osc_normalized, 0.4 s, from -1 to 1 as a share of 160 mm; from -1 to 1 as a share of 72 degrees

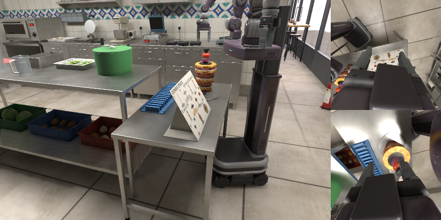R 270 -212 1110, -1 2 -100, -88 48 1, 70. L 126 477 1167, 2 10 -100, 71 70 8, 77. Base. Camera 651 1520 1328, -4 -91 -41, -100 5 -3

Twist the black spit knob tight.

[-0.002, -0.035, 0.013, 0.003, 0.000, 0.020, -0.50, -0.001, 0.002, -0.001, 0.000, 0.000, 0.000, -0.64, 0.000, 0.000, 0.000]
